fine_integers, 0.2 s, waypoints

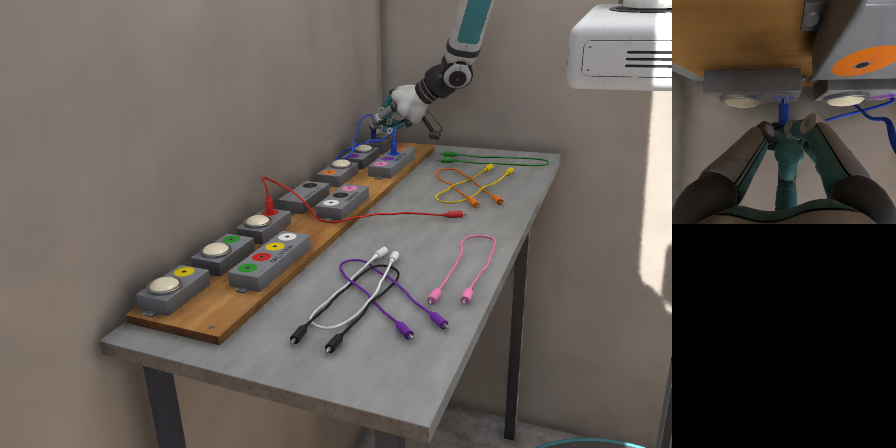R 668 -391 78, 80 0 -60, 49 57 66, 21, tips 0 22 114, -6 5 130, 3 10 144, 15 -17 85, -12 0 145. Base. Camera 78 1074 473, 41 -83 -38, -91 -42 -5
66792,-39077,7791,10501,20022,5238,2064,0,2174,11412,-560,497,12996,311,968,14388,1544,-1711,8497,-1172,-33,14464,0,0,0

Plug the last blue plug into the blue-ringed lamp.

66854,-39061,7851,10526,20054,5232,1740,0,2434,11047,-1564,454,11923,-158,402,13978,1229,-1661,9298,-363,363,13898,2,2,0
